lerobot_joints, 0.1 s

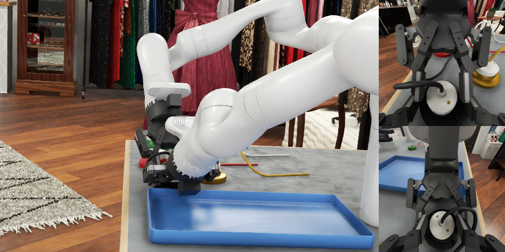R joints -80 83 -67 76 26 84 112, 415 -540 48, 0 78 -62, 100 2 2, 53. L joints 55 83 -17 37 -47 19 78, 415 -525 20, 3 -83 -56, -100 -3 0, 74. Camera 695 615 380, -25 -94 -21, -97 25 7
{"right_j1.pos": -80.4, "right_j2.pos": 83.2, "right_j3.pos": -67.3, "right_j4.pos": 76.3, "right_j5.pos": 26.0, "right_j6.pos": 83.5, "right_j7.pos": 112.1, "right_grip.pos": 63, "left_j1.pos": 55.3, "left_j2.pos": 83.1, "left_j3.pos": -17.2, "left_j4.pos": 36.8, "left_j5.pos": -47.5, "left_j6.pos": 18.8, "left_j7.pos": 78.1, "left_grip.pos": 86}

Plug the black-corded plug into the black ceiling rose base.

{"right_j1.pos": -80.5, "right_j2.pos": 83.2, "right_j3.pos": -67.3, "right_j4.pos": 76.4, "right_j5.pos": 26.1, "right_j6.pos": 83.4, "right_j7.pos": 112.1, "right_grip.pos": 66, "left_j1.pos": 55.3, "left_j2.pos": 83.1, "left_j3.pos": -17.3, "left_j4.pos": 36.8, "left_j5.pos": -47.5, "left_j6.pos": 18.8, "left_j7.pos": 78.1, "left_grip.pos": 75}
